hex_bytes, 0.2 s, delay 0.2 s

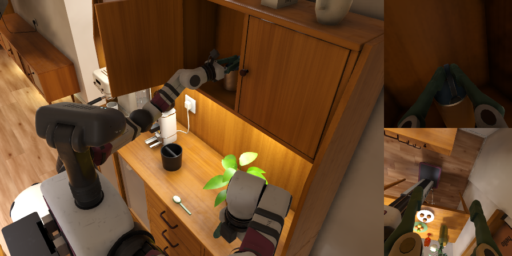R 106 679 403, 0 100 0, 63 0 -78, 100. L 175 535 1115, 84 -11 52, 53 1 -85, 11. Camera 1148, 0 62 79, 100 0 0

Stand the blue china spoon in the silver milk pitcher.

8008008008008008000008008047FB800800800B94
